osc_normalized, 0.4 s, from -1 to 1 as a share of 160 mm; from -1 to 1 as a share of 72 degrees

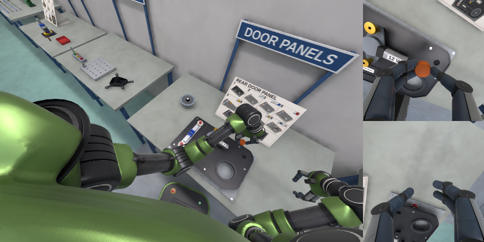R 345 -442 170, 0 0 -100, -98 -18 0, 38, tips 0 -28 146, 12 27 147, -12 27 146. L 476 -183 173, 1 1 -100, 6 -100 -1, 25, tips 0 21 145, 12 -21 147, -12 -21 146. Base. Camera 97 23 829, 49 20 -85, 37 -93 0

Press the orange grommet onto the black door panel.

[0.000, 0.000, 0.000, 0.000, 0.000, 0.000, 0.40, 0.000, 0.000, 0.000, 0.000, 0.000, 0.000, 0.000, 0.000, 0.000, -0.099, -0.217, -0.416, -0.001, 0.000, -0.076, 0.84, 0.000, 0.000, 0.000, 0.000, 0.000, 0.000, 0.000, 0.000, 0.000, 0.000, 0.000, 0.000]
